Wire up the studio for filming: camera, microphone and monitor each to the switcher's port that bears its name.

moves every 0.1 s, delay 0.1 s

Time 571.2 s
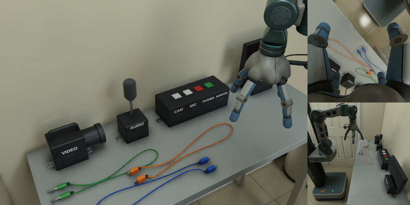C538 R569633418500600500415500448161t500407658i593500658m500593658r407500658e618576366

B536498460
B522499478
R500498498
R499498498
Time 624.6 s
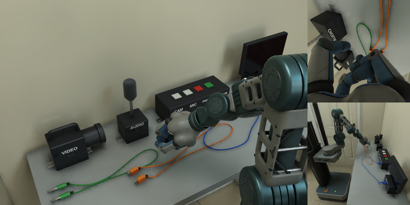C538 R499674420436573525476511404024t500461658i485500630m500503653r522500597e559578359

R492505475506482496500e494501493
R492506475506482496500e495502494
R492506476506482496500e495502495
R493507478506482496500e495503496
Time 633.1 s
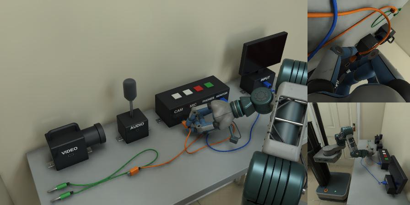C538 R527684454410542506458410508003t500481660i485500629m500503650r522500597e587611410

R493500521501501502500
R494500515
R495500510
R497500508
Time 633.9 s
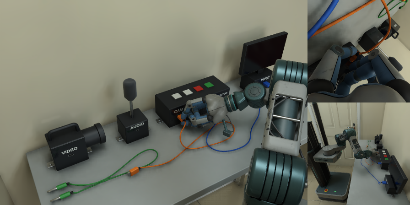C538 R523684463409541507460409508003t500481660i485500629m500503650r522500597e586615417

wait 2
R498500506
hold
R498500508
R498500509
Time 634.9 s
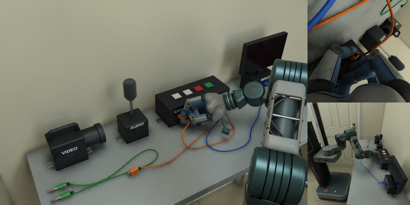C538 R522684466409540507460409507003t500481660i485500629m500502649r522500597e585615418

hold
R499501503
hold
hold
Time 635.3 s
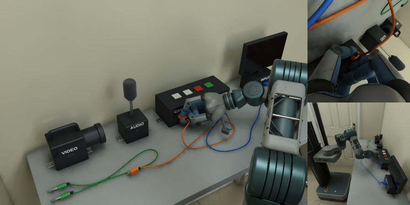C538 R522684466409540507460409507003t500481660i485500629m500502649r522500597e585616418

hold
hold
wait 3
R497500502500508500500
R496500502500516500500
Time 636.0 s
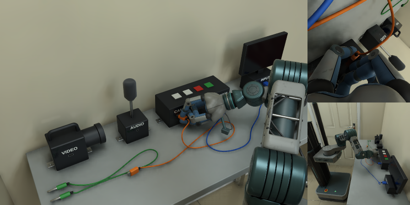C538 R522684466409540508460409508003t500481660i485500629m500502649r522500597e585616418

R495500500500520500500
R497501501501519500500
R499501501501512500500
R499500502
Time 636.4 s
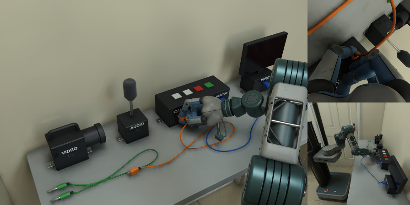C538 R521684466414540531464408517003t500481660i485500629m500502648r522500597e582610409

hold
hold
hold
hold
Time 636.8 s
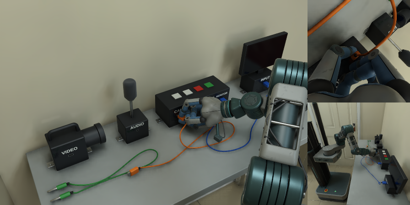C538 R521684466414540532464408518003t500481660i485500629m500502648r522500597e581609407

R499500504
R499500505
R499500506
R499501507
R499500507
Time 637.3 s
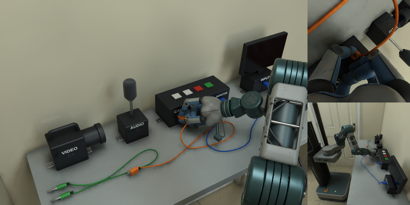C538 R521684467414540532464409518002t500480660i485500629m500502648r522500597e581609408

R497500507
R496500507
R496501507
R497501509501501500500
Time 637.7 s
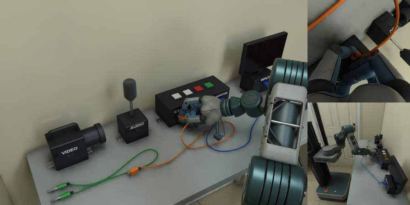C538 R521684468414540532464409518002t500480660i485500629m500501648r522500597e581609408

hold
hold
R496501506501509500500e491497489
R495501503501516500500e486490477
R495501502501520500500
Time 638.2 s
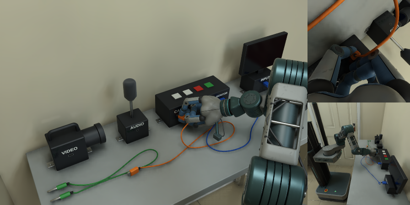C538 R521684468416541535464409520002t500480660i485500629m500501648r522500597e580608406

R496501503501519500500
R497501504501513500500
hold
hold
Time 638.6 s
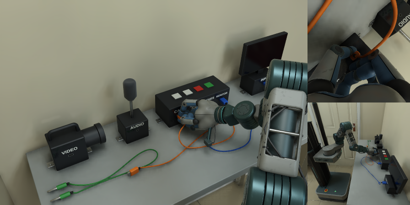C538 R521684467426541554470409527002t500480660i485500629m500501648r522500597e575604398

hold
R500501502
R502501498
R504501493
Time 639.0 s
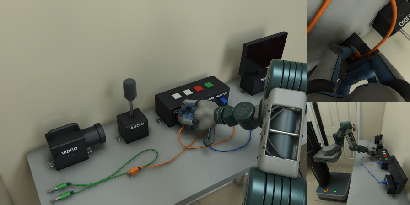C538 R521684467427541555470409528002t500480660i485500629m500502648r522500597e574603397

R506499489500500499500
R506494487499499496500
R505489486497498492500
R503488489496497487500
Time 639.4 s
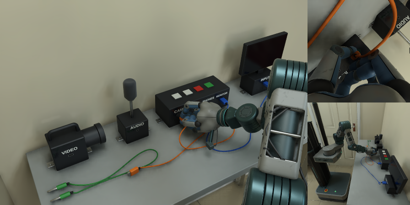C538 R523683464428542555468409528002t500480660i485500629m500502648r522500597e575601394

R501491493496496483500
R498493496498496481500
R498493496501496481500
R498494496504495481500
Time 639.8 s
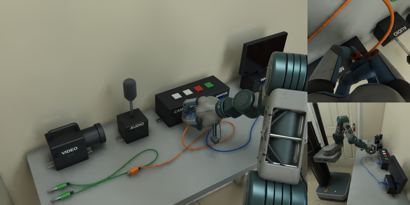C538 R523680460436560549448420529002t500480660i485500629m500502648r522500597e568591383

R498495495507494482500
R498496495511494484500
R496497492513494487500
R490501485511491491500
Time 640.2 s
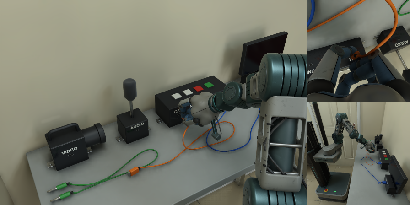C538 R523678458449569551427433517002t500480660i485500629m500502648r522500597e561586373

R484504479509488493500
R485509481504488490500
R488512486501490486500
R490511492500492483500
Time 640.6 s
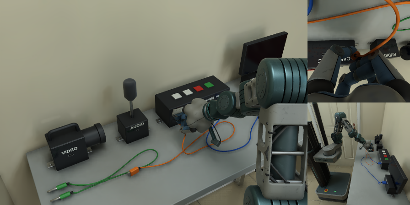C538 R518680451450569552418443497002t500480660i485500629m500502648r522500597e559585368

R494509496501493482500
R496507498502493481500
R497507498503493481500
R496505498505493482500
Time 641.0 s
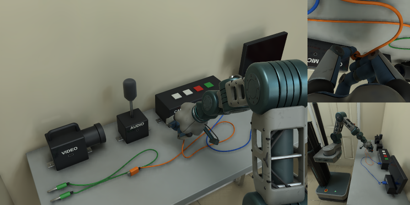C538 R515684448463579548407466486002t500480660i485500629m500502648r522500597e553585365

R497505498506492483500
R498506499506492483500
R498507499507491483500
R498506499507491484500
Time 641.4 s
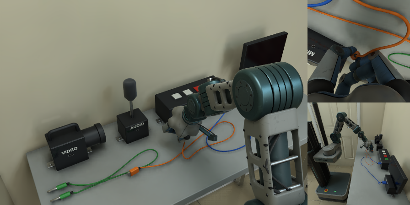C538 R515687448478583551404491473002t500480660i485500629m500502648r522500597e548586363

R498506498507490484500e488507493
R499507499507490485500
R499509498508490485500
R499511499507491488500
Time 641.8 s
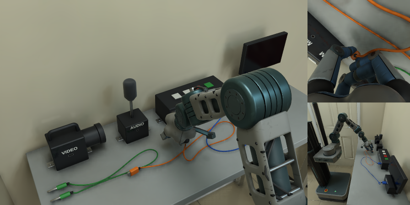C538 R514689447489581557410516460002t500480660i485500629m500502648r522500597e543588361

R499513499505492491500
R500513500503495495500
R500512500
hold
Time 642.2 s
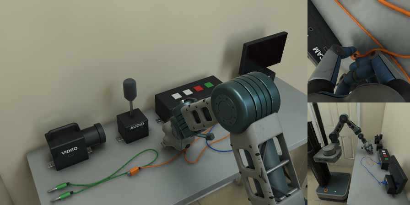C538 R514694447493578563418531452002t500480660i485500629m500502648r522500597e539591362

R500503499
hold
hold
Rt500493498m500493500
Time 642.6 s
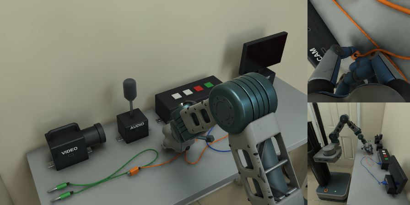C538 R514696447493577563418532452002t500480660i485500629m500502648r522500597e538592363

Rt500487497m500491499
Rt500487496m500491499
Rt500488495m500492499
Rt500484497m500497500
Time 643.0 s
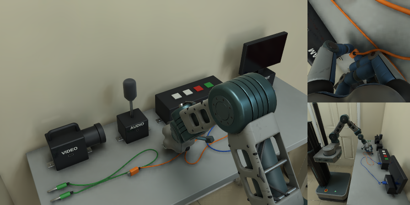C538 R514696447493577563418532452010t500469658i485500629m500498650r522500597e538592363

Rt500495502m500501499
Rt500504503m500502498
Rt500509502
Rt500507500m500501499
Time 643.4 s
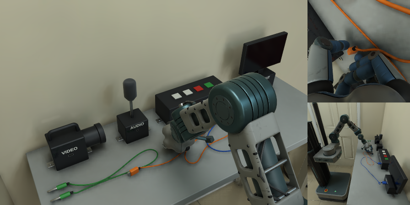C538 R514696447493578563418532452020t500459657i485500629m500499651r522500597e538592363

Rt500504500
hold
hold
hold
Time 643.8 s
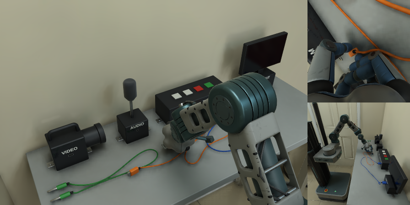C538 R514696447493578563418532452014t500467658i485500629m500500650r522500597e538592363

hold
R503499497
R506499494
R508499493
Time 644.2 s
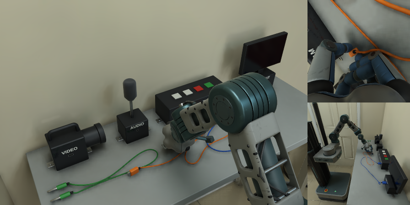C538 R514696447493578563418532452014t500467658i485500629m500500650r522500597e538592363

R508500493
R508500493
R507500493
R505499496
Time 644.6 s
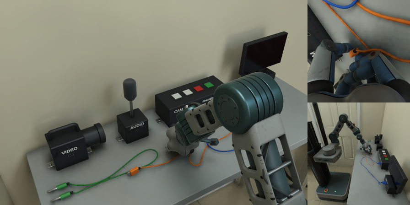C538 R517696444493578563418531452014t500467658i485500629m500500650r522500597e540590361

hold
hold
hold
Rt500484500m500496497
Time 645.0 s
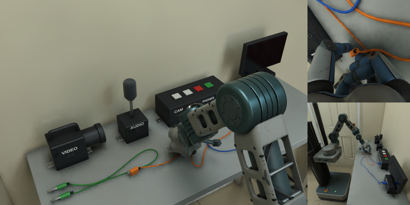C538 R519696443493578563418532452014t500467658i485500629m500500650r522500597e541590360

hold
hold
hold
hold
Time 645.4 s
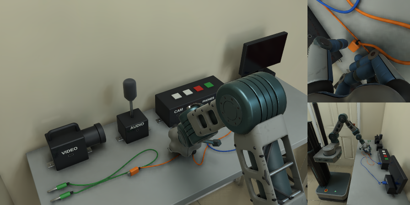C538 R519696443493578563418532452028t500452658i485500629m500499649r522500597e541590360

hold
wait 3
R503502499496501500500
R506504497493501500500
R509503494494501500500
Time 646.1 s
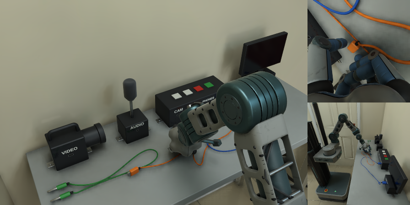C538 R519696442494580560418530452029t500451658i485500629m500499649r522500597e541590360

R510502491
R509501489m500496497
R508501490
R505501493m500495495
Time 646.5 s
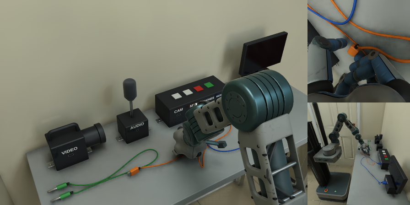C538 R523697439494582557418528451028t500451658i484500629m500498648r522500597e543588360

R502500497m500494494
Rm500497498
Rm500498499
hold
R500499500m500498499
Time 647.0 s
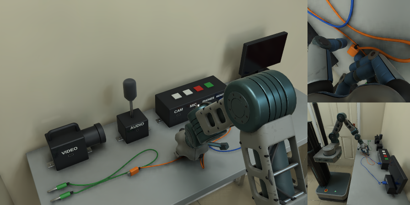C538 R524697437494582557418528451028t500451658i484500628m500498648r522500597e544587358

R500490498
R501480495
R503475493
R505477494
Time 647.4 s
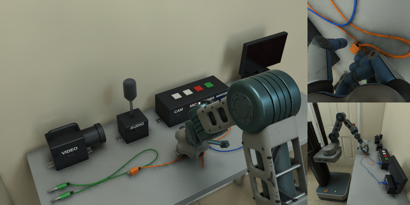C538 R524693436494582557418528451028t500451658i484500629m500498648r522500597e546586355

R504485496
hold
hold
hold
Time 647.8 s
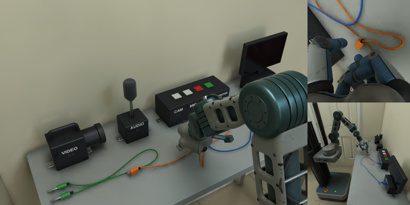C538 R526687434494582557418528451028t500451658i484500629m500498648r522500597e548583350

hold
R501493501499503503500
R501488502498506506500
R502489502497509509500
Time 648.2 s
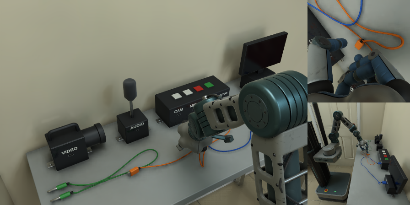C538 R525686435494582557416527452028t500451658i484500629m500498648r522500597e549582349

R502493502497511512500
R502495502496513514500
R502496501496514514500
R502497502495514513500
